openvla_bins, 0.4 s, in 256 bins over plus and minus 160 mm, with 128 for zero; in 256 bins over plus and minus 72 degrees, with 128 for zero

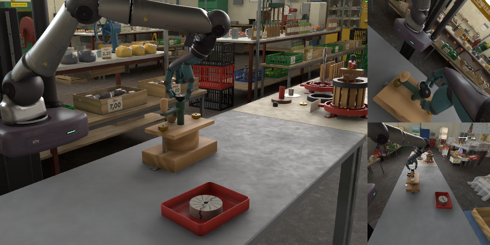R -11 -86 1148, 1 96 29, -85 -14 51, 38, tips 15 20 124, 24 73 125, 6 73 125, -10 40 66, -21 39 60. Base. Camera 446, -1 -96 -28

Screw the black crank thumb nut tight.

128 128 128 128 128 128 86 128 131 128 128 125 128 128 124 128 128 128 128 128 128 128 128 128 128
